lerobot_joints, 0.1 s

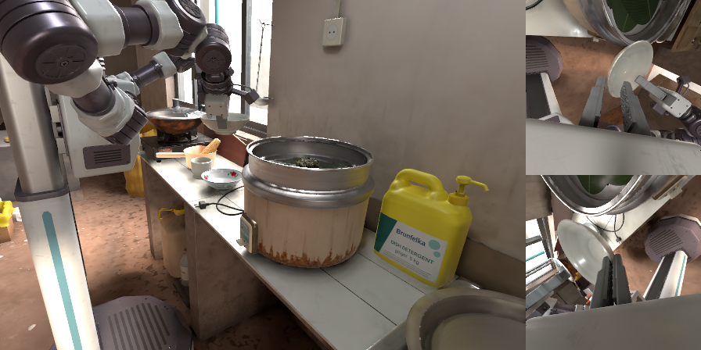R joints 46 125 -16 138 -41 47 11, 301 -303 373, 36 50 -79, -45 -65 -61, 3. L joints 115 5 -63 104 -70 23 21, 343 -181 419, -8 -61 -79, -11 -78 62, 26. Torso joints 614. Camera -50 -979 516, 55 76 -34, 82 -57 4
{"right_j1.pos": 46.1, "right_j2.pos": 125.3, "right_j3.pos": -16.1, "right_j4.pos": 137.9, "right_j5.pos": -41.3, "right_j6.pos": 47.5, "right_j7.pos": 10.9, "right_grip.pos": 3, "left_j1.pos": 115.1, "left_j2.pos": 5.4, "left_j3.pos": -63.1, "left_j4.pos": 104.3, "left_j5.pos": -70.3, "left_j6.pos": 23.3, "left_j7.pos": 20.7, "left_grip.pos": 25, "t1.pos": 614.3}

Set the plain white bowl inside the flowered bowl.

{"right_j1.pos": 46.3, "right_j2.pos": 125.1, "right_j3.pos": -16.2, "right_j4.pos": 137.9, "right_j5.pos": -41.1, "right_j6.pos": 47.4, "right_j7.pos": 11.0, "right_grip.pos": 0, "left_j1.pos": 114.9, "left_j2.pos": 5.3, "left_j3.pos": -62.9, "left_j4.pos": 104.4, "left_j5.pos": -70.3, "left_j6.pos": 23.4, "left_j7.pos": 21.1, "left_grip.pos": 25, "t1.pos": 614.4}
